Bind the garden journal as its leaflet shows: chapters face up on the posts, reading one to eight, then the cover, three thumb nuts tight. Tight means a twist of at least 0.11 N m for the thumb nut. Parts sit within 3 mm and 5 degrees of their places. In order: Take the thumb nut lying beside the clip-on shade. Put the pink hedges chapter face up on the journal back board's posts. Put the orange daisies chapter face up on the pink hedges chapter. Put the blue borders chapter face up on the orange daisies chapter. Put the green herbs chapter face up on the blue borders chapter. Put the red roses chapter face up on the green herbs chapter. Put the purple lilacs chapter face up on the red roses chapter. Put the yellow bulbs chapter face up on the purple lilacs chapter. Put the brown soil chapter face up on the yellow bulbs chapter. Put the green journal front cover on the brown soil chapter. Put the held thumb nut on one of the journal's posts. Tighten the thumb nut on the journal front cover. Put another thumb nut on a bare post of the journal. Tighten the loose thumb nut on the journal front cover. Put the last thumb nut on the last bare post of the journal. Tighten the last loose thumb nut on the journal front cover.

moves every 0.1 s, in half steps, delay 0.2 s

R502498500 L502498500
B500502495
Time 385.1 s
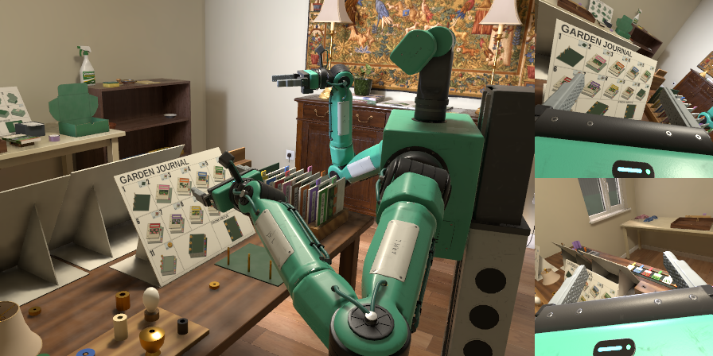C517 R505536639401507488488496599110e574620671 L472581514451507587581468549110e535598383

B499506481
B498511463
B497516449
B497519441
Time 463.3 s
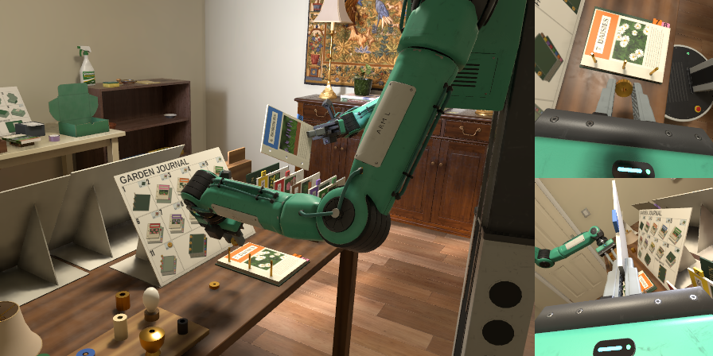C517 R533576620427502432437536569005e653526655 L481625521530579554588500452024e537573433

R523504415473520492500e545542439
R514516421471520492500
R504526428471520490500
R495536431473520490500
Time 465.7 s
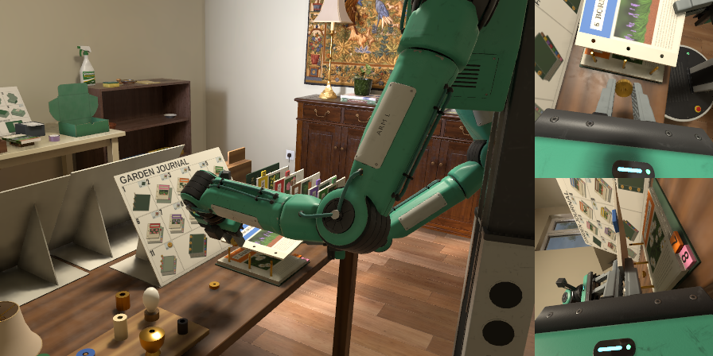C517 R522634551401506509507599510005e650573556 L481625521530579554588500452024e537573433

hold
R504498502
hold
R502498502
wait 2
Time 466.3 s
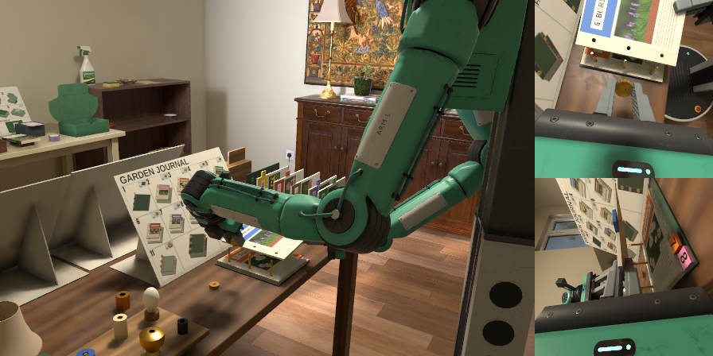C517 R523634551401506509507599511005e650573556 L481625521530579554588500452024e537573433

hold
R502498498
R498498496
R497500492
R495500492
R497500492
R497498492
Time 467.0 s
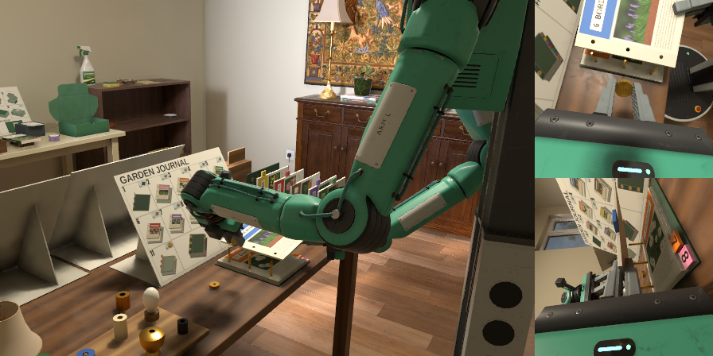C517 R522634550401506509507599511005e649574555 L481625521530579554588500452024e537573433

R497498492
R495500492
R497500492
R496500494
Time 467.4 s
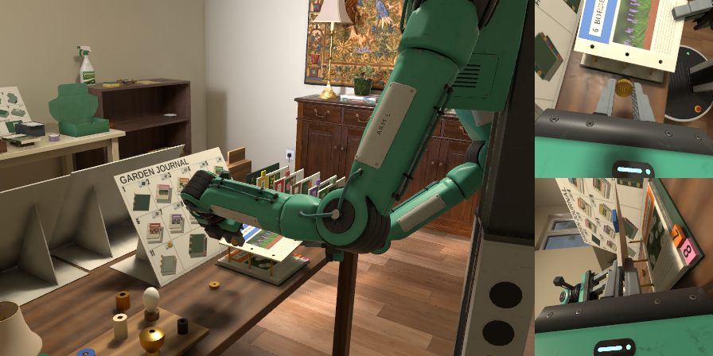C517 R521634549401506509507599511005e648574554 L481625521530579554588500452024e537573433

R498504496
R500506498
R502508500
R502508502
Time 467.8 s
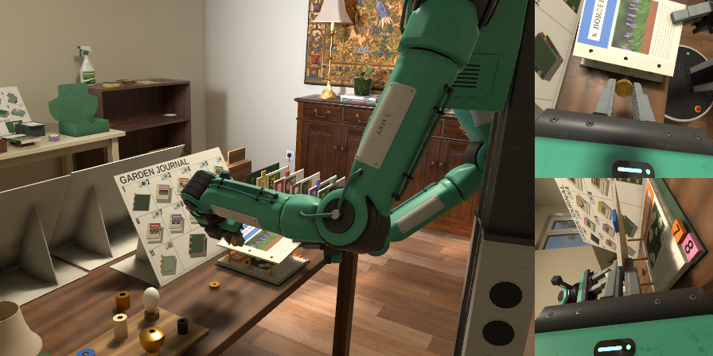C517 R520635547401506509507599511005e647574553 L481625521530579554588500452024e537573433

R504508502
hold
R502498500
hold
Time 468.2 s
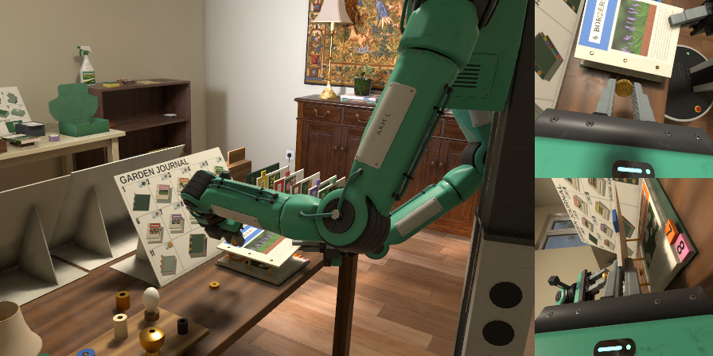C517 R520637547401506509507599511005e645575553 L481625521530579554588500452024e537573433

hold
R502504500
R502510500
R502518500
R502526500
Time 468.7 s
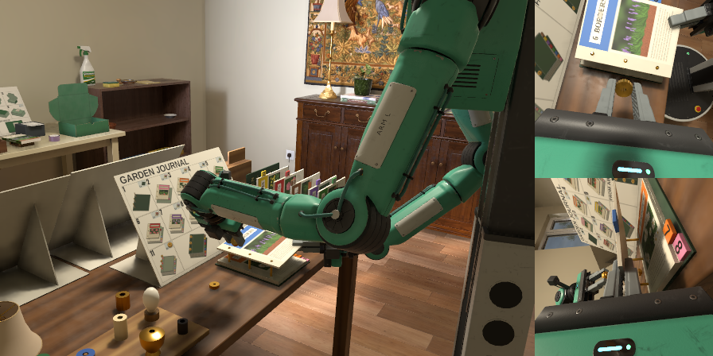C517 R520638547401506509507599511005e645575553 L481625521530579554588500452024e537573433

R502526502
R502522502
R500514500
R502508500500500500515
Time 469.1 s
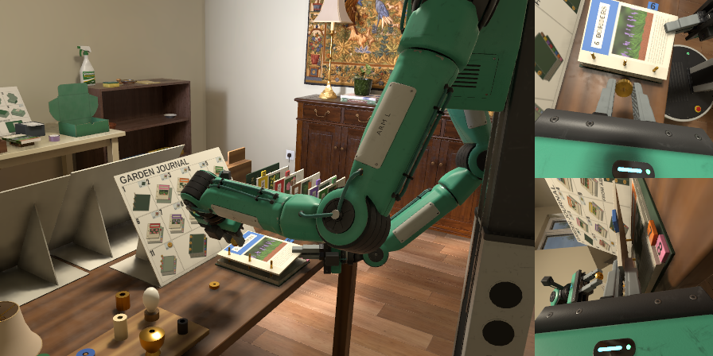C517 R520643547401506509507599511005e641576554 L481625521530579554588500452024e537573433

R502502500500500500505
hold
hold
R504498500
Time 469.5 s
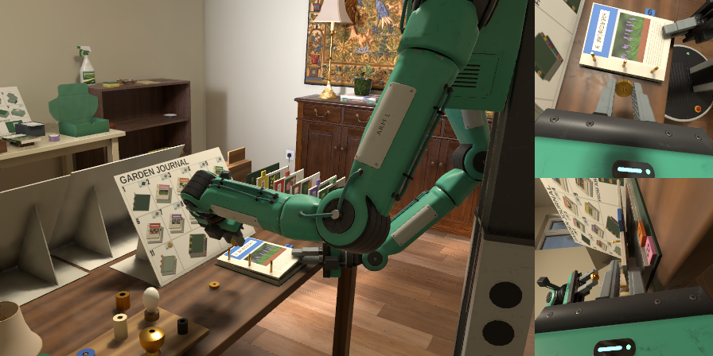C517 R520645547401506509507599510013e640577554 L481625521530579554588500452024e537573433

R510498501
R520498500
R534496497
R546492498502500500508e536488507
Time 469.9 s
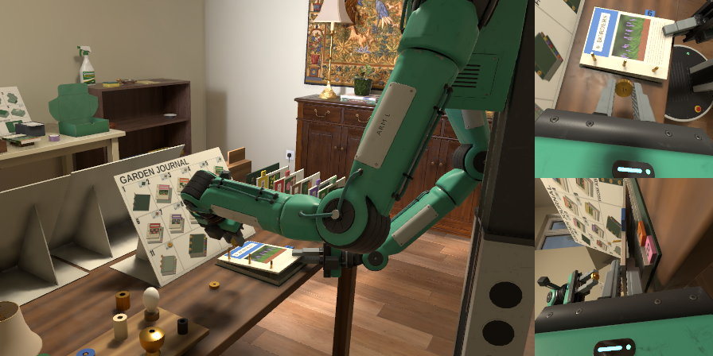C517 R520645547401506509507599511009e640577554 L481625521530579554588500452024e537573433

R546474502506496502500
R541452509510490503500
R535428517518486503500
R529410520522482506500
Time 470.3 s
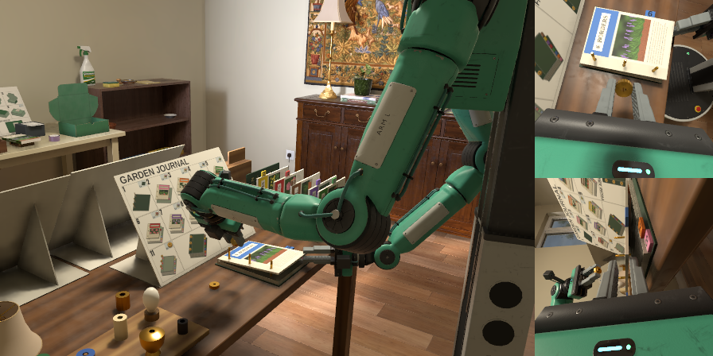C517 R528643546400506508507599513017e648574556 L481625520530579554588500452024e537573433

R524400522523480508500
R524398524525478508500
R526400524525478508500
R526404526525478508500
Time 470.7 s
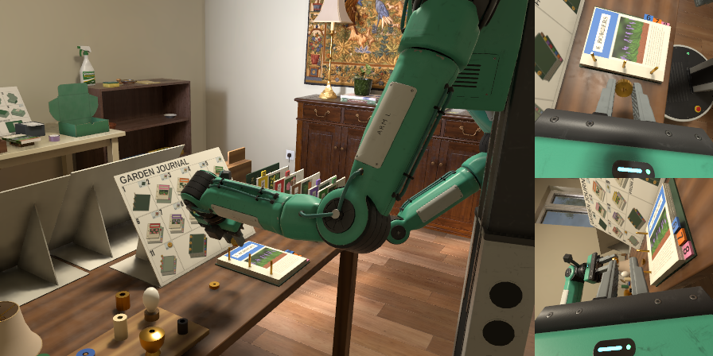C517 R535625550400503496501596528017e663568565 L481625521530579554588500452024e537573433

R525414538525478508500e536464605
R526430552525478508500e525462620
R527446564527478508500e514458625
R526456574527478508500
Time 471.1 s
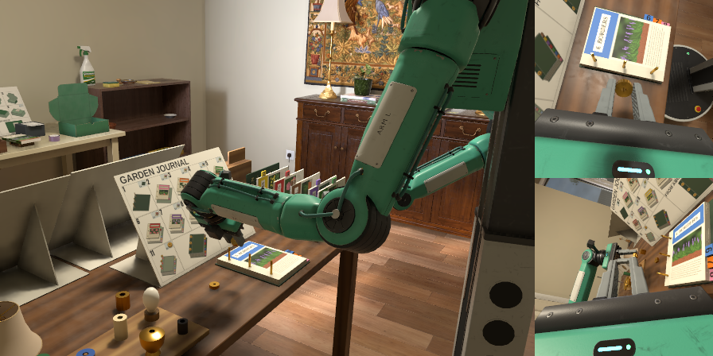C517 R540604557402501479491588546017e674560585 L481625521530579554588500452024e537573433

R526460576527478508500
R528462576528478506500
R528462578528476506500
R528462576527476508500
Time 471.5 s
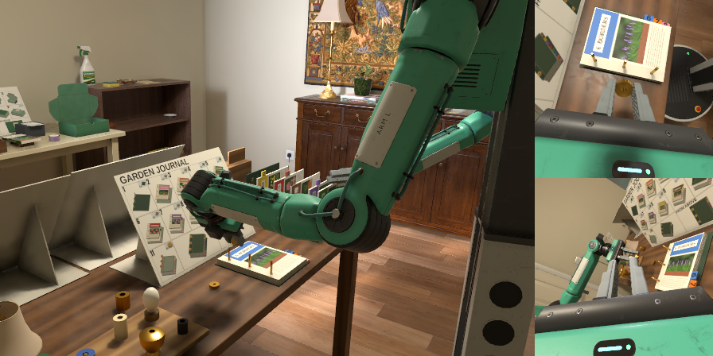C517 R545595570406501465479578559017e676549612 L481625521530579554588500452024e537573433

R528464576525478508500e484414597
R528472574526478506500
R527484572528478506500
R527496570527478508500
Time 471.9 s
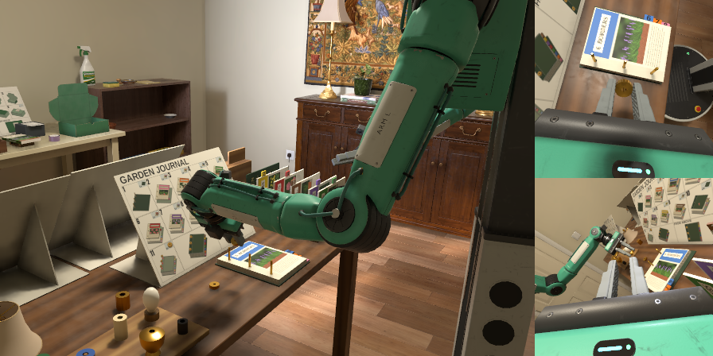C517 R551587587414506450465563569017e674531636 L481625521530579554588500452024e537573433

R529506568527478508500
R529512568527478508500
R529514568528478506500e471454540
R529514568528478506500e469454538
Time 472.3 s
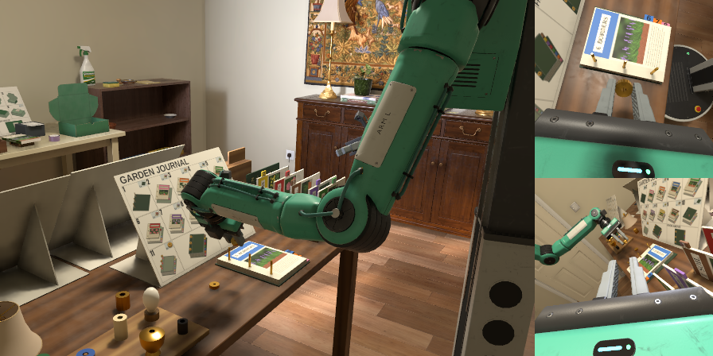C517 R557585604423514438450547573017e669516649 L481625521530579554588500452024e537573433

R527514568528476506500
R527514568528476506500
R527520564528478506500
R527528560526480506500
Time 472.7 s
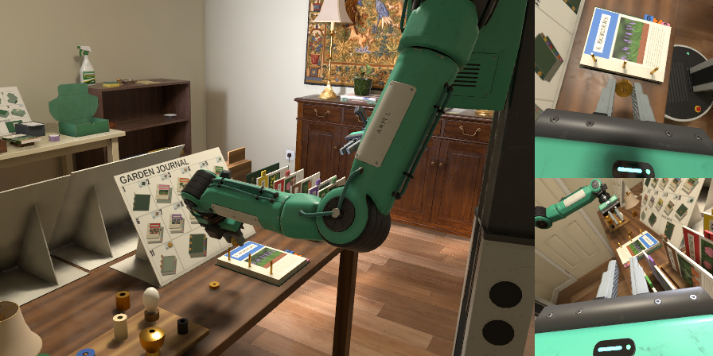C517 R564589621435526429434527570017e663506657 L481624521530579554588500452024e537573433

R522548552524480506500e471512514
R517570541522482506500e469538508
R513584535520484506500
R512584527518486503500
